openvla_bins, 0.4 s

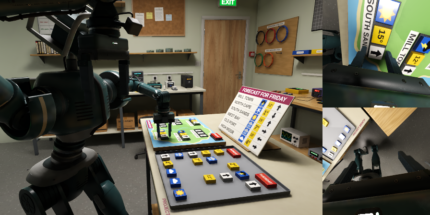R -116 -31 459, 2 98 22, -40 21 -89, 110. L 17 149 1131, 3 98 22, 99 -6 14, 50. Base. Camera 433, -2 -98 -22

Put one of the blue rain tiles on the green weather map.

128 128 128 128 128 128 255 137 112 112 128 128 128 116 128 128 128
